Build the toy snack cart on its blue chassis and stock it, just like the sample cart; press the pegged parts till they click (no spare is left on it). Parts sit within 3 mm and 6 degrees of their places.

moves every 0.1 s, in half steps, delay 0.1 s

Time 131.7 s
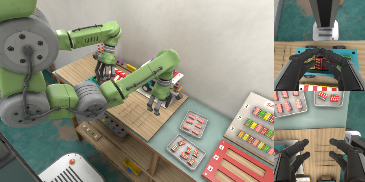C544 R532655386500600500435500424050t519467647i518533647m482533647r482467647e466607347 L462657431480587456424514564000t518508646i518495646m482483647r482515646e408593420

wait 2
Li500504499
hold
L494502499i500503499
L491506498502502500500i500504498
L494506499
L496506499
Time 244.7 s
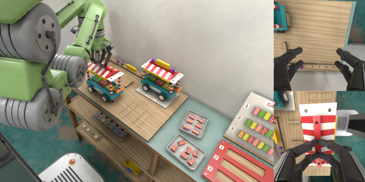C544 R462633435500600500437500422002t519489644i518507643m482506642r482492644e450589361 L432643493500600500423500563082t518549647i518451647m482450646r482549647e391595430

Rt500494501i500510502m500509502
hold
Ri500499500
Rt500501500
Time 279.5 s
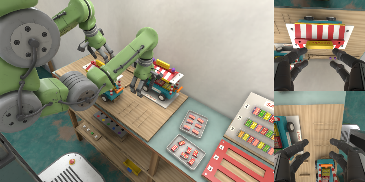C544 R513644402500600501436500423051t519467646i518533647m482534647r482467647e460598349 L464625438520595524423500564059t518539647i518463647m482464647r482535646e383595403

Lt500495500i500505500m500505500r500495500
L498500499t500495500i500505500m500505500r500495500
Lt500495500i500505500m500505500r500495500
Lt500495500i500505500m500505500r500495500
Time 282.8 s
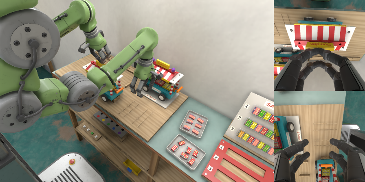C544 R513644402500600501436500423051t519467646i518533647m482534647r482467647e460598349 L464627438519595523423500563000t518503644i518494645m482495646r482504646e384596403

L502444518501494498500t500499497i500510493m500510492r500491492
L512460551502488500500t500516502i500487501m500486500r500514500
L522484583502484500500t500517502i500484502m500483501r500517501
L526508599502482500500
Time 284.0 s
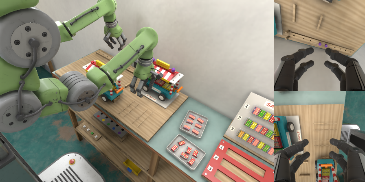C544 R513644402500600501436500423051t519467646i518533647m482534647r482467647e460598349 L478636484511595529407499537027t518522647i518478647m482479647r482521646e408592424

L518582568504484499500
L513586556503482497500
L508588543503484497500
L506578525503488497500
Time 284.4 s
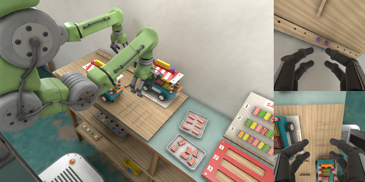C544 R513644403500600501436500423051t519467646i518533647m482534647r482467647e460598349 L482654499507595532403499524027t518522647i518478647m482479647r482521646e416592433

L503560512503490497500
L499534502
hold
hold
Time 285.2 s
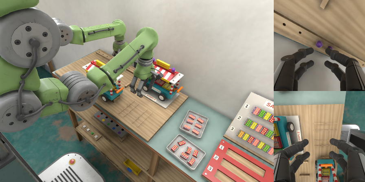C544 R513644402500600501436500423051t519467646i518533647m482534647r482467647e460598349 L483668503506594534401500517027t518522647i518478647m482479647r482521646e419594436

L500526498
L499516496
hold
hold
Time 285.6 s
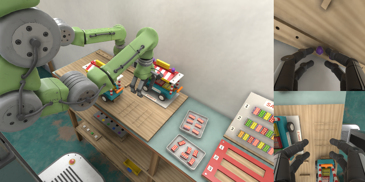C544 R513644403500600501436500423051t519467646i518533647m482534647r482467647e460598348 L484674503506594533401500517027t518522647i518478646m482479647r482521646e420595436

Lt500497500i500502500m500503500r500498500
Lt500495500i500504500m500505500r500496500
Lt500495500i500504500
Lt500495500i500505500m500505500r500496500
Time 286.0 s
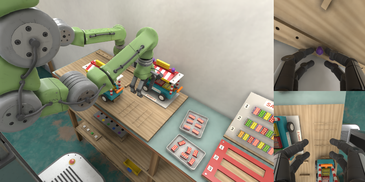C544 R513644402500600501436500423051t519467646i518533647m482534647r482467647e460598348 L484674503506594534401500517023t518519647i518480646m482481647r482520646e420595436

Lt500495500i500504500m500505500r500496500
Lt500495500i500505500m500505500r500496500
Lt500500499i500502500m500505500r500496500
Lt500501499i500499500m500505500r500496500
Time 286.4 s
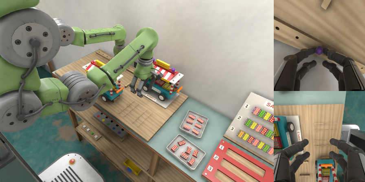C544 R513644403500600501436500423051t519467646i518533647m482534647r482467647e460598349 L484674503506594534401500517015t518515647i518484647m482486647r482515646e420595436

Li500500499m500505500r500496500
Lm500505500r500495500
Lm500505500r500495500
Lm500504500r500495500
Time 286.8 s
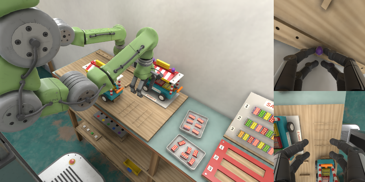C544 R513644403500600501436500423051t519467646i518533647m482534647r482467647e460598349 L484674503506594534401500517016t518516646i518483646m482492647r482511646e420595436

Lr500495500
Lt500498500i500503500m500503499r500497499
Lt500494498i500508497m500509495r500492496
Lt500492497i500512496m500513493r500489494
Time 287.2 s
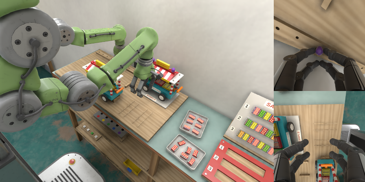C544 R513644402500600501436500423051t519467646i518533647m482534647r482467647e460598348 L484674503506594534401500517016t518516646i518484646m482494647r482507647e420595436

Lt500492497
Lr500489495
Lm500512495
hold
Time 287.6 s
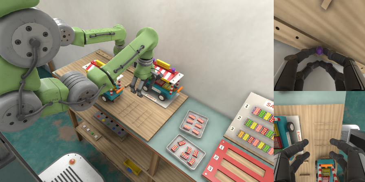C544 R513644403500600501436500423051t519467646i518533647m482534647r482467647e460598349 L484674503506594534401500517013t518514646i518485646m482495646r482507646e420595436

hold
L498478499
L498458499
L496440493
L496430484
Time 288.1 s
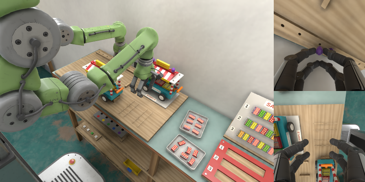C544 R513644403500600501436500423051t519467646i518533647m482534647r482467647e460598349 L484668502506594534401500517013t518514646i518485646m482495646r482507646e419594436

L497416470
L497410451
L495412435
L495420425500502502500
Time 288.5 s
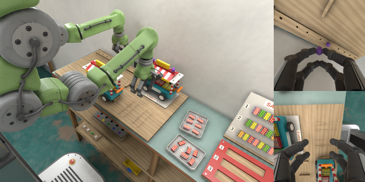C544 R513644403500600501436500423051t519467646i518533647m482534647r482467647e460598348 L483650495506594534401500517013t518514646i518485646m482495646r482507646e416592431

L493428417500512502500
L494436413499524502500
L493444411498544500500
L491450410498562500500
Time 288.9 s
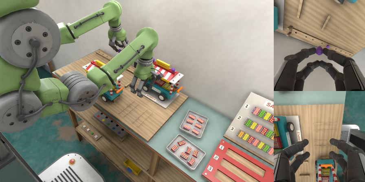C544 R513644402499600501436500423051t519467646i518533647m482534647r482467647e460598349 L482635477511594533405500530013t518514646i518485646m482495646r482507646e410591421

L488456408499572502500
L490460406499574502500
L492466405499574502500
L493472403498572500500e470508476
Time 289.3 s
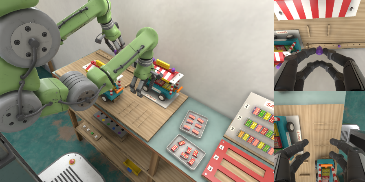C544 R513644402500600501436500423051t519467646i518533647m482534647r482467647e460598349 L480626459524594526428500569013t518514646i518485646m482495646r482507646e399593412

L493478401498572500500
L493488401499574502500
L493504403499572502500
L494520413498568500500
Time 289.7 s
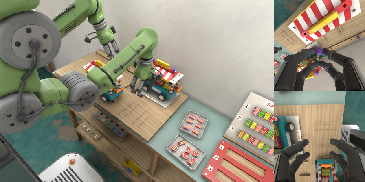C544 R513644402500600501436500423051t519467646i518533647m482534647r482467647e460598349 L478621436533594508480499598013t518514646i518485646m482495646r482507646e392595407

L494536442498554500500
L496544468498538500500
L497530488498520500500
hold
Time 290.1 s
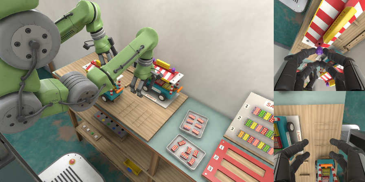C544 R513644402500600501436500423051t519467646i518533647m482534647r482467647e460598349 L477629424533594495516499599013t518514646i518485646m482495646r482507646e389598405

hold
hold
L498500499498500499500
L496502499497500497500
L496504499
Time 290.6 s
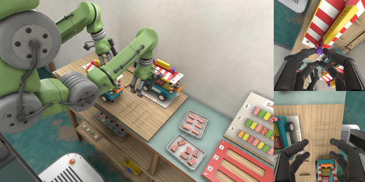C544 R513644402500600501436500423051t519467646i518533647m482534647r482467647e460598349 L478629424534594494517500599013t518514646i518485646m482495646r482507646e388599405

L498508499
L498508499
L498508499
L498508500
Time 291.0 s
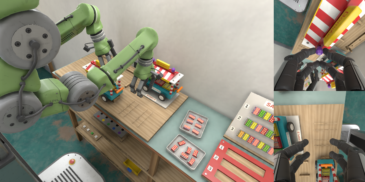C544 R513644402500600501436500423051t519467646i518533647m482534647r482467647e460598349 L477631424535594493517501599013t518514646i518485646m482495646r482507646e387600405

L498508500
L498504499
Le507510502
hold
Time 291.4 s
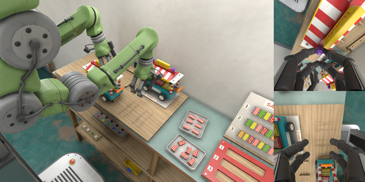C544 R513644402500600501436500423051t519467646i518533647m482534647r482467647e460598349 L477633425535594493517501599013t518514646i518485646m482495646r482507646e387601405

hold
Lt500495498i500508497m500509496r500492496
Lt500498499i500503499m500503499r500497499
Lt500501500i500499500m500499500r500501500
Lt500501500r500501500
Lt500502500i500498500m500498500r500502500
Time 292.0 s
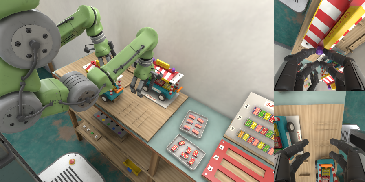C544 R513644402500600501436500423051t519467646i518533647m482534647r482467647e460598349 L477633424535594493517501599014t518515646i518485646m482495647r482508646e387601405

Lt500502500i500498500m500498500r500502500
Lt500506500i500494500m500493500r500507500
Lt500506500i500494500m500487500r500511500
Lt500503500i500496500m500487500r500510500
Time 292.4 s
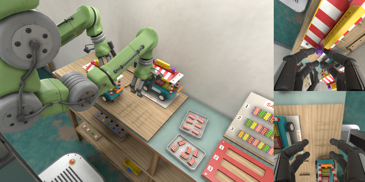C544 R513644402500600501436500423051t519467646i518533647m482534647r482467647e460598349 L477633424535594493517501599018t518517646i518483646m482493647r482510647e387601405

Li500500501
L498496499
L494486499i500501500
L490476500
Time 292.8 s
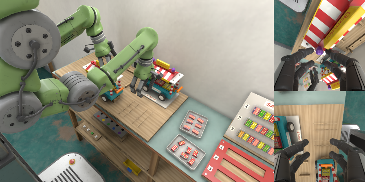C544 R513644402500600501436500423051t519467646i518533647m482534647r482467647e460598349 L477632424535594493517501599027t518521646i518479647m482480647r482520647e387601405

L488476501
L492480500t500498500i500503500m500503500r500497500
L504480499501500506500t500496500i500505500m500506500r500495500
L514484497502500510500t500496500
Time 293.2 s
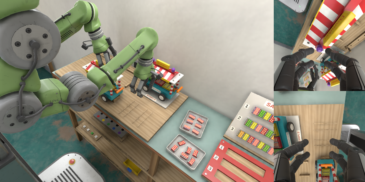C544 R513644402500600501436500423051t519467646i518533647m482534647r482467647e460598349 L476629425535594493517501599026t518521646i518479646m482479647r482521647e387599405

Lt500496500i500505500m500506500r500495500
L503502497502500501500t500496500i500505500m500506500r500495500
L498506499t500496500i500505500m500506500r500495500
L496506499500500500500t500496500i500505500m500506500r500495500
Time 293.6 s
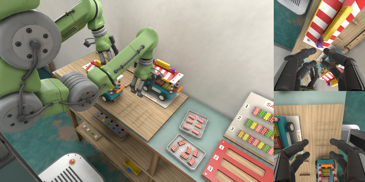C544 R513644403500600501436500423051t519467646i518533647m482534647r482467647e460598349 L478626424531595494517500599016t518517646i518485646m482485647r482515647e391597406

L496508499t500496500i500505500m500506499r500495500
L498508499t500496500i500505500m500506499r500495500
L498510499t500496500i500505500m500505500r500495500
L498514499t500496500i500505500m500503500r500495500
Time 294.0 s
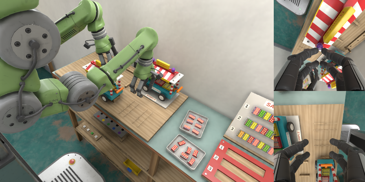C544 R513644402500600501436500423051t519467646i518533647m482534647r482467647e460598349 L477628424530595495517500599005t518512646i518490647m482492647r482509647e390598406

L498516499t500498501i500501500
L495520497t500496498i500510495m500509495r500490495
L495528497i500511495
L496532499
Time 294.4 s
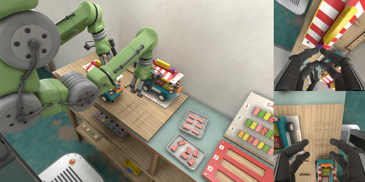C544 R513644402500600501436500423051t519467646i518533647m482534647r482467647e460598349 L477630424531595495517500599001t518508646i518491647m482494647r482507647e390599405

L496530499i500510496r500492496
L498530499
hold
hold
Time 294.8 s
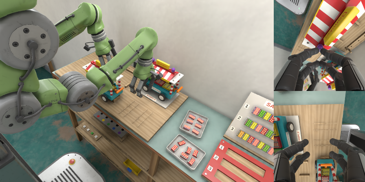C544 R512644402500600501436500423051t519467646i518533647m482534647r482467647e460598349 L477630424531595495516499599002t518509645i518491646m482495646r482506647e390599405

L498516500
L498502500
L498490500
L499476502t500497499i500508497m500506497r500494497
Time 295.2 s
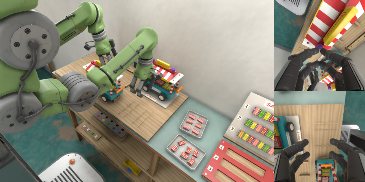C544 R513644402500600501436500423051t519467646i518533647m482534647r482467647e460598349 L477630424530595495517500599002t518509645i518491647m482495646r482506647e390598405

L498456509500496500500t500499499i500502499m500502499r500498499e512486507
L496442519500488500500t500505500i500493501m500493500r500506500e521484511
L496456552500480502500t500511501i500487501m500488500r500511500e524484521
L496478587500472502500t500514501i500485501m500485500r500514500e523484529
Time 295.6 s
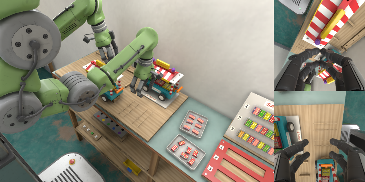C544 R513644402500600501436500423051t519467646i518533647m482534647r482467647e460598349 L477621428530595497510500599002t518510645i518492646m482492646r482509646e393596407

L496500604500468502500t500509501e520490534
L496516606500468502500
L496526604502470501500
R498498499 L495532602502470501500
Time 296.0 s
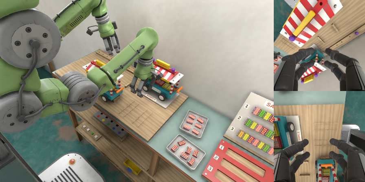C544 R513644403500600501436500423051t519467646i518533647m482534647r482467647e460598349 L478622451528596503488501599026t518522646i518479647m482479646r482521647e398593414

L495538598502468500500
L495544598504468499500
L496548596503468497500
L496552596503468497500
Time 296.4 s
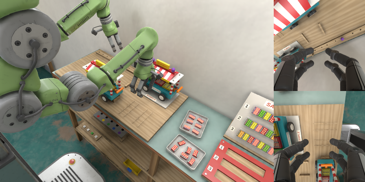C544 R513644402500600501436500423051t519467646i518533647m482534647r482467647e460598349 L477630473526596510465500594027t518522646i518478647m482478646r482522647e402595422

L497558591503468497500
L496562587505468497500
L497568583505468497500
L496574577505470497500
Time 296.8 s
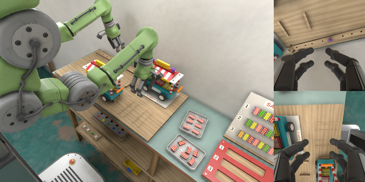C544 R513644403500600501436500423051t519467646i518533647m482534647r482467647e460598349 L477643493524596517444500583027t518522646i518478647m482478646r482522647e406597430

L497580566505470495500
L498582552505472495500
L498574533505476495500
L497560515503482497500
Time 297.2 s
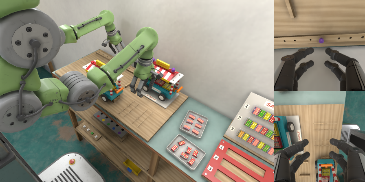C544 R513644403500600501436500423051t519467646i518533647m482534647r482467647e460598349 L478658506522595523429500570027t518522646i518478647m482478646r482522647e409598437

L499534502503490497500
hold
hold
hold
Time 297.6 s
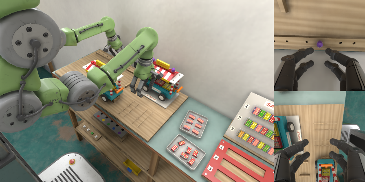C544 R513644403500600501436500423051t519467646i518533647m482534647r482467647e460598349 L478667508522594526423500564027t518522646i518478647m482478646r482522647e409600437

hold
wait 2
L500500498
hold
hold
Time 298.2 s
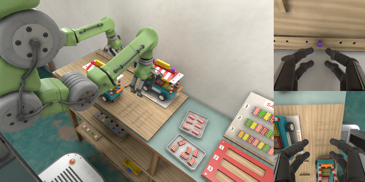C544 R513644403500600501436500423051t519467646i518533647m482534647r482467647e460598349 L478667508522594526423500564027t518522646i518478647m482478646r482522647e409601437

hold
L498512500
L498526500
L498530500
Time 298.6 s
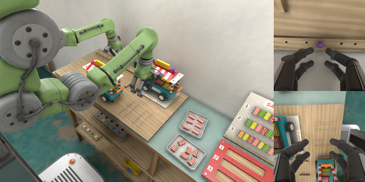C544 R513644402500600501436500423051t519467646i518533647m482534647r482467647e460598349 L478668508522594526423500564027t518522646i518478647m482478646r482522647e409601437

L498526499
L498514499
hold
hold
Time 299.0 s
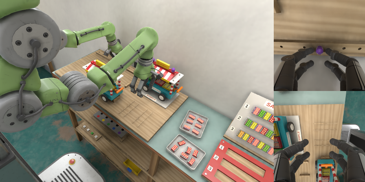C544 R513644403500600501436500423051t519467646i518533647m482534647r482467647e460598349 L478674508522594526423500564027t518522646i518478647m482478646r482522647e410601438

Lt500498500i500503500m500502500r500497500
Lt500495500i500506500m500504500r500495500
Lr500495500
Lt500495500i500506500m500504500r500495500
Lt500495500i500506500m500504500r500495500
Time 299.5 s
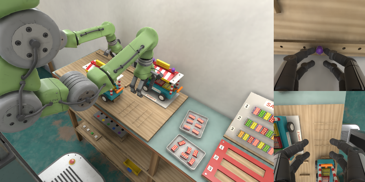C544 R513644403500600501436500423051t519467646i518533647m482534647r482467647e460598349 L478674508522594526423500564018t518517646i518483647m482482646r482517647e410602438

Lt500495500i500506500m500504500r500495500
Lt500501500i500501499m500504500r500495500
Lm500504501r500495500
Lm500504500r500495500
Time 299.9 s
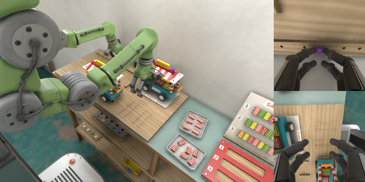C544 R513644403500600501436500423051t519467646i518533647m482534647r482467647e460598349 L478673508522594526423500564015t518516647i518485647m482486646r482512647e410601438

Lm500505500r500495500
Lm500506500r500495500
Lr500496500
Lm500505500
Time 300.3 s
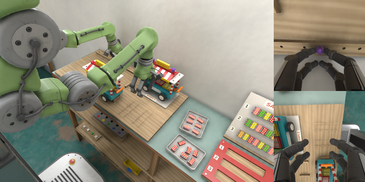C544 R513644403500600501436500423051t519467646i518533647m482534647r482467647e460598349 L478674508522594526423500564016t518517647i518485647m482491647r482506647e410602438

Lt500496499i500504499m500504498r500496498
Lt500493497i500509496m500508495r500491495
Lt500491497i500512496m500511494r500488494
hold
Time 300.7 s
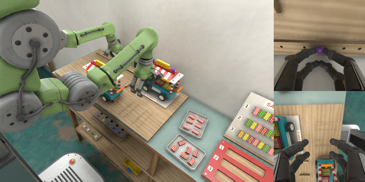C544 R513644403500600501436500423051t519467646i518533647m482534647r482467647e460598349 L478673508522594526423500564014t518516646i518486646m482493647r482505647e410602438

Lr500489495
hold
Li500511495
hold
L498496499
